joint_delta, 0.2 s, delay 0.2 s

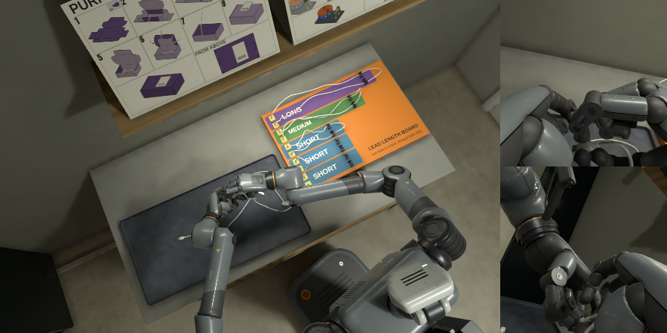R joints 40 30 -55 98 31 -11 35, 601 135 159, 24 71 -67, 54 47 70, 11, tips 18 27 107, 26 64 109, 6 44 75, -13 40 67. L joints 55 76 -65 111 92 -31 62, 599 131 142, -18 -73 -66, -97 2 24, 0, tips 17 -35 107, 25 -55 108, 6 -45 64, -14 -42 56. Torso joints 649. Base. Camera 286 218 1508, 25 -14 -96, -63 -77 -5

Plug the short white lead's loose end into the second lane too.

R498497502493501502500493t500502501i500498501m500501500r500501500 L501499499501495501505500t505490496i499510494m500500500r500501501 B500500500
